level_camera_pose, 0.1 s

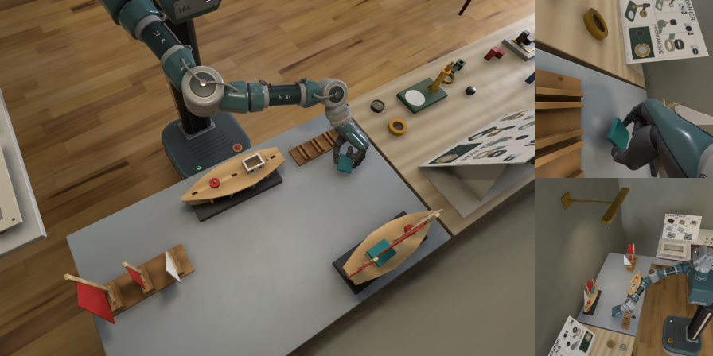R 277 792 453, -12 88 -45, 97 0 -26, 23, tips 15 20 124, 15 72 125, 6 43 67, -10 40 60, -21 40 54. Base. Camera 825, 5 89 45, 100 -6 0
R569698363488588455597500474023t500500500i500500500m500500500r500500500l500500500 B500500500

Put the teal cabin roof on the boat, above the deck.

R564693363484588456594500465008t501511498i501489498m501500498r500500498l500500499
